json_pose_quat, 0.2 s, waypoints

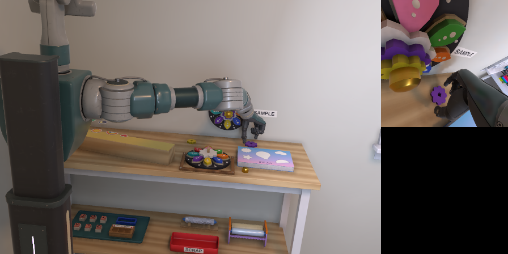R 619 -592 35, 3 -1 -100, 71 -70 3, 37, tips 15 11 124, 15 83 125, 6 44 74, -9 40 66, -21 39 60. Base. Camera -943 -444 639, 94 7 -34, 9 -99 5
{"arm": {"position": [0.619, -0.592, 0.035], "rotation": [0.011, 0.922, 0.387, 0.012], "gripper": 0.037, "thumb": [0.015, 0.011, 0.124], "index": [0.015, 0.083, 0.125], "middle": [0.006, 0.044, 0.074], "ring": [-0.009, 0.040, 0.066], "little": [-0.021, 0.039, 0.060]}, "base": [0.000, 0.000, 0.000]}

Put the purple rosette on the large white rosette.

{"arm": {"position": [0.624, -0.597, 0.029], "rotation": [-0.005, 0.924, 0.383, 0.002], "thumb": [0.015, 0.010, 0.124], "index": [0.015, 0.082, 0.125], "little": [-0.021, 0.038, 0.060]}}
